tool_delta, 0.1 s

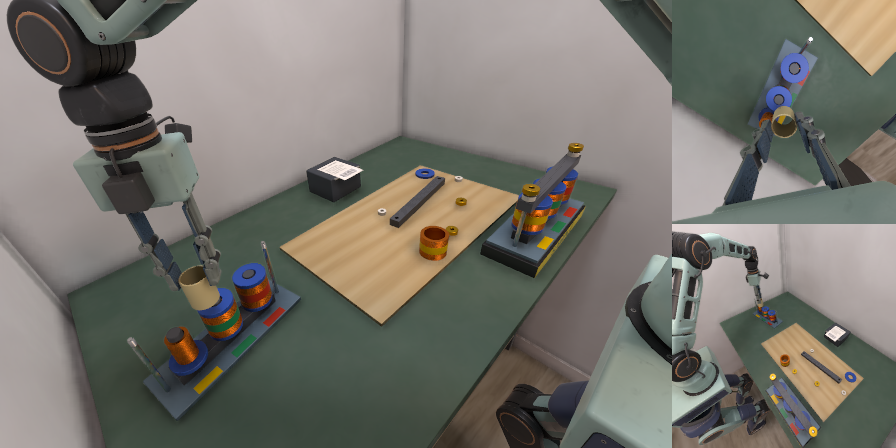R -227 288 324, 1 100 0, 100 -1 9, 41. Base. Camera 1276, -5 57 82, 100 9 0

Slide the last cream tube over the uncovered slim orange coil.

R481462507501500501496 B500500500
